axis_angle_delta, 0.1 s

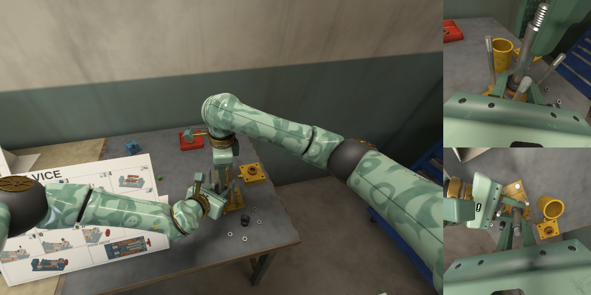R 479 -97 179, 0 0 -100, 99 -14 0, 19. L 479 -98 88, 62 -63 -46, -71 -70 -1, 36. Base. Head -13 44. Camera 126 -18 620, 71 -16 -69, -22 -98 0

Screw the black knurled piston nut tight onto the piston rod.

right position: 0.0 0.0 -0.1; rotation: 0.83 0.56 0.00 0.7; gripper: 3.2
left position: 0.3 0.0 -0.1; rotation: -0.16 0.70 0.70 0.3; gripper: 0.0
base: 0.0 0.0 0.0
